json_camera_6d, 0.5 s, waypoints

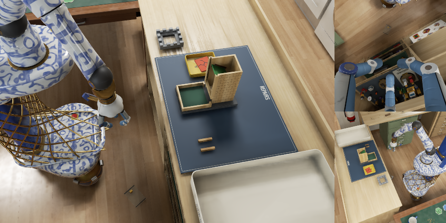R -189 35 1064, 4 54 84, 76 -56 33, 33, tips 0 -26 144, 21 12 144, -20 11 144. Base. Camera 1769, 1 -54 -84
{"arm": {"position": [-0.189, 0.035, 1.064], "rotation": [-0.649, -0.629, 0.428, 0.760, -0.563, 0.326], "gripper": 0.033, "thumb": [0.000, -0.026, 0.144], "index": [0.021, 0.012, 0.144], "middle": [-0.020, 0.011, 0.144]}, "base": [0.000, 0.000, 0.000]}

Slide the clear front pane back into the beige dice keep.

{"arm": {"position": [-0.196, 0.140, 1.215], "rotation": [-0.443, -0.748, 0.495, 0.897, -0.377, 0.232], "gripper": 0.038, "thumb": [0.000, -0.027, 0.147], "index": [0.023, 0.014, 0.147], "middle": [-0.024, 0.013, 0.147]}, "base": [0.000, 0.000, 0.000]}
